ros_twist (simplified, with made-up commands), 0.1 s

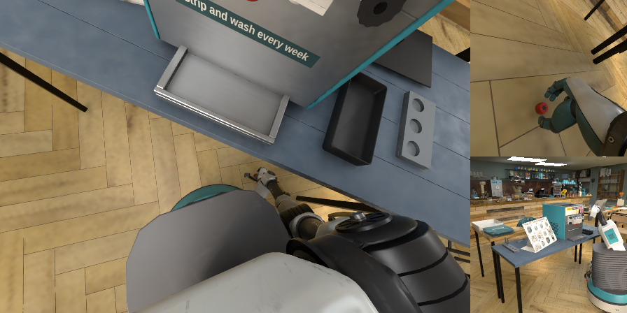R 249 -341 33, -5 7 -100, 61 -79 -8, 44, tips 15 18 124, 24 76 125, 6 76 125, -10 40 66, -22 39 59. Base. Head -20 52. Camera 281 -28 1010, 12 -21 -97, -30 -94 16

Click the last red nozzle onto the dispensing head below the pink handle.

twist: {linear: {x: 0.002, y: 0.001, z: -0.023}, angular: {x: 0.00, y: 0.00, z: 0.00}}
gripper: {position: 0.043}
thumb: {thumb_x: 0.000, thumb_y: 0.000, thumb_z: 0.000}
index: {index_x: 0.000, index_y: 0.000, index_z: 0.000}
middle: {middle_x: 0.000, middle_y: 0.000, middle_z: 0.000}
ring: {ring_x: 0.000, ring_y: 0.000, ring_z: 0.000}
little: {little_x: 0.000, little_y: 0.000, little_z: 0.000}
cmd_vel: {linear: {x: 0.000, y: 0.000}, angular: {z: 0.00}}
head: {pan: 0.00, tilt: 0.00}
